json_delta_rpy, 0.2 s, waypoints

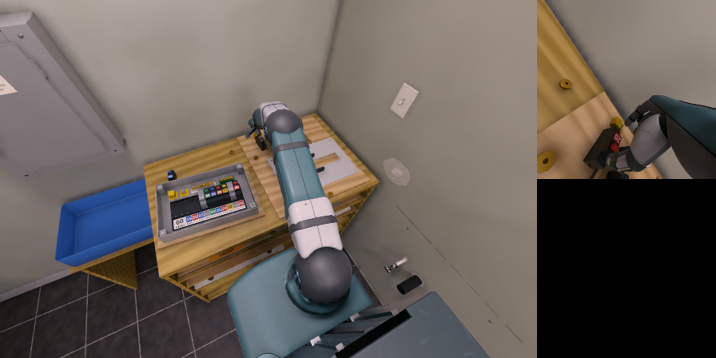R 795 -155 105, 3 -23 -97, 100 9 1, 36, tips 15 11 125, 15 82 125, 6 44 74. Base. Head -24 54. Camera 7 142 870, 54 -24 -81, -41 -91 0

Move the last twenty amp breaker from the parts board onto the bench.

{"arm": {"position": {"x": 3.7, "y": -15.9, "z": -7.2}, "rotation": {"roll": -1.1, "pitch": 0.3, "yaw": 0.6}, "thumb": {"thumb_x": 0.1, "thumb_y": -0.3, "thumb_z": 0.0}, "index": {"index_x": -0.4, "index_y": 0.4, "index_z": -0.1}, "middle": {"middle_x": 0.0, "middle_y": 0.0, "middle_z": 0.1}}, "base": {"forward": -0.1, "left": 0.0, "turn_left": 0.0}, "head": {"pan": 0.1, "tilt": 0.0}}
